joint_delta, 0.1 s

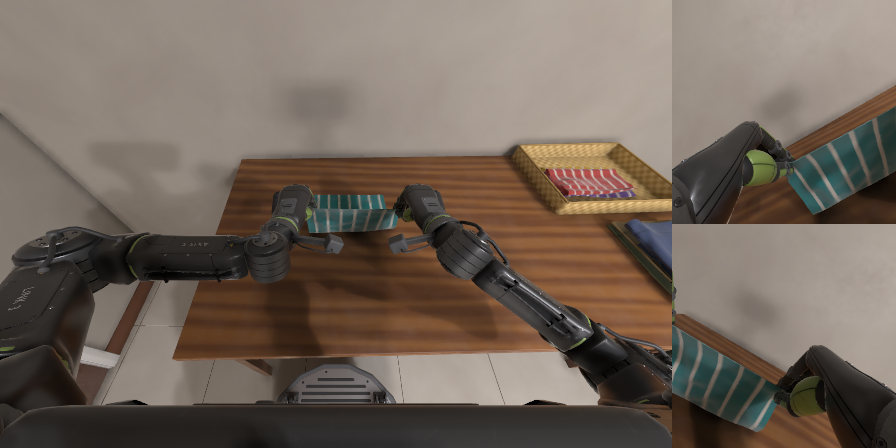R joints 20 45 -39 131 -3 -60 62, 488 -152 917, 53 19 -83, 84 3 55, 0, tips 13 38 125, 20 48 125, 3 47 125, -13 47 122, -28 49 109. L joints 63 38 -90 128 -8 -83 96, 485 62 920, 54 -16 -82, -83 -1 -55, 0, tips 15 -44 125, 23 -53 126, 4 -49 126, -12 -47 122, -28 -49 109. Torso joints 393. Base. Head 0 52. Camera 97 0 1355, 62 0 -79, 0 -100 0

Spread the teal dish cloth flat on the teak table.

R442507499513445522523500t504521492i500489496m501495498r500500500l500500500 L464500479512451485513501t502480492i497515494m500506497r500500500l500500500 B500500500 E501500
